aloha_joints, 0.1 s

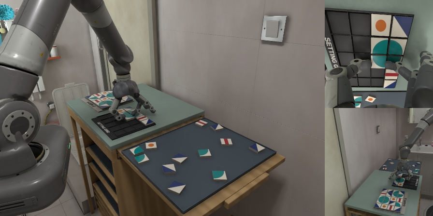R joints -46 33 9 106 -21 47 29, 382 430 869, 3 1 -100, 94 34 3, 32, tips 0 -30 158, 30 113 166, 0 25 160, -30 113 166. Torso joints 725. Base. Camera 285 -550 1341, 23 88 -41, 96 -27 -3
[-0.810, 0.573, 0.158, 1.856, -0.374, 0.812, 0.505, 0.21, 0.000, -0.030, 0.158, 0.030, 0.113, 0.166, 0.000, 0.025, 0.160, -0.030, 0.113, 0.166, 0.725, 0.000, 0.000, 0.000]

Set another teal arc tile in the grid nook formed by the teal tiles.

[-0.810, 0.573, 0.158, 1.857, -0.373, 0.811, 0.505, 0.21, 0.000, -0.031, 0.158, 0.030, 0.113, 0.166, 0.000, 0.026, 0.160, -0.030, 0.113, 0.166, 0.725, 0.000, 0.000, 0.000]
